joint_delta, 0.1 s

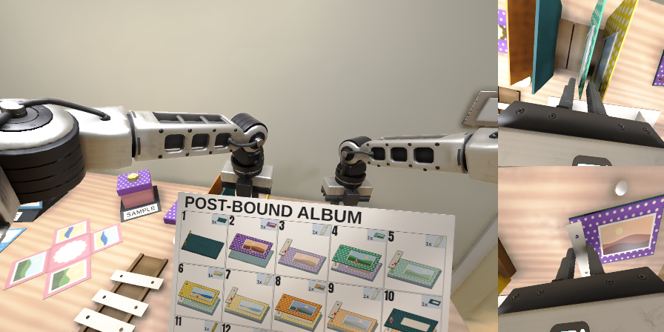R joints 101 38 -124 68 -71 69 30, 547 -303 857, 0 0 -100, -12 -99 0, 23. L joints 102 -1 -109 62 -78 73 44, 536 -45 930, 17 -2 -99, -30 -95 -3, 22. Torso joints 377. Base. Camera 130 -9 1275, 87 -8 -49, -9 -100 0

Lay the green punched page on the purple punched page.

R492497500493499496497496 L492499498495496493497478 B500500500
